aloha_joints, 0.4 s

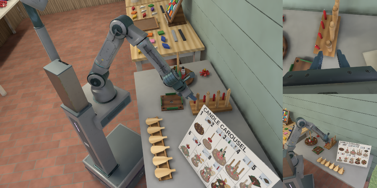R joints 60 29 -17 113 73 30 -101, 294 -516 157, 47 -32 -83, -56 -83 0, 39. Torso joints 484. Base. Camera -507 -927 1027, 51 53 -67, 62 -78 -14
[1.049, 0.514, -0.293, 1.966, 1.275, 0.524, -1.771, 0.36, 0.484, 0.000, 0.000, 0.000]

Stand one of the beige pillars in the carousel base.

[1.063, 0.629, -0.232, 1.904, 1.386, 0.475, -1.854, 0.36, 0.484, 0.000, 0.000, 0.000]
